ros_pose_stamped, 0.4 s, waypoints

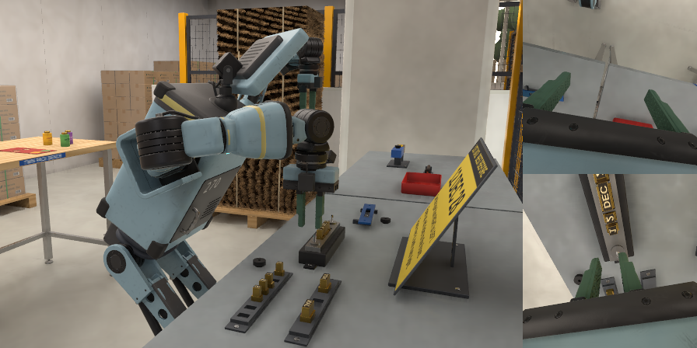R 484 -327 90, 1 0 -100, 100 -1 1, 27. L 303 309 289, 0 0 -100, 0 100 0, 110. Base. Camera 728 -1296 393, -34 92 -20, 94 35 1
right_pose: {position: {x: 0.4838, y: -0.3275, z: 0.0896}, orientation: {x: 0.712, y: 0.703, z: 0.003, w: 0.003}}
right_gripper: {position: 0.0269}
left_pose: {position: {x: 0.3025, y: 0.3085, z: 0.2890}, orientation: {x: 0.000, y: 1.000, z: -0.001, w: 0.000}}
left_gripper: {position: 0.1100}
base: {forward: 0.0000, left: 0.0000, turn_left: 0.000}

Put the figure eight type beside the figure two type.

right_pose: {position: {x: 0.4630, y: -0.4751, z: 0.0881}, orientation: {x: 0.712, y: 0.702, z: 0.001, w: 0.004}}
left_pose: {position: {x: 0.3026, y: 0.3086, z: 0.2888}, orientation: {x: 0.000, y: 1.000, z: 0.000, w: 0.000}}
